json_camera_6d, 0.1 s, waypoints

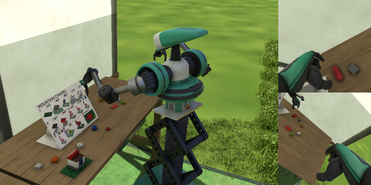R 168 -266 2206, -3 90 43, -93 -18 32, 49, tips 15 3 124, 15 91 125, 7 44 74, -10 40 66, -22 39 59. L -432 13 2033, -2 91 43, 98 11 -19, 47, tips 15 -5 123, 15 -89 124, 6 -44 74, -10 -40 66, -21 -39 60. Base. Camera 1798, 3 -90 -43
{"right": {"position": [0.168, -0.266, 2.206], "rotation": [-0.365, 0.390, -0.845, -0.930, -0.183, 0.318], "gripper": 0.049, "thumb": [0.015, 0.003, 0.124], "index": [0.015, 0.091, 0.125], "middle": [0.007, 0.044, 0.074], "ring": [-0.010, 0.040, 0.066], "little": [-0.022, 0.039, 0.059]}, "left": {"position": [-0.432, 0.013, 2.033], "rotation": [0.219, -0.411, 0.885, 0.976, 0.108, -0.192], "gripper": 0.047, "thumb": [0.015, -0.005, 0.123], "index": [0.015, -0.089, 0.124], "middle": [0.006, -0.044, 0.074], "ring": [-0.010, -0.040, 0.066], "little": [-0.021, -0.039, 0.060]}, "base": [0.000, 0.000, 0.000]}

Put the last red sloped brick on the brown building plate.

{"right": {"position": [0.169, -0.266, 2.206], "rotation": [-0.365, 0.390, -0.845, -0.931, -0.180, 0.319], "gripper": 0.050, "thumb": [0.015, 0.004, 0.125], "index": [0.015, 0.092, 0.125], "middle": [0.007, 0.044, 0.074], "ring": [-0.010, 0.040, 0.066], "little": [-0.021, 0.038, 0.059]}, "left": {"position": [-0.434, 0.082, 2.064], "rotation": [0.216, -0.415, 0.884, 0.976, 0.110, -0.187], "gripper": 0.047, "thumb": [0.015, -0.005, 0.123], "index": [0.015, -0.089, 0.124], "middle": [0.005, -0.044, 0.074], "ring": [-0.010, -0.040, 0.066], "little": [-0.021, -0.039, 0.059]}, "base": [-0.001, 0.000, 0.000]}
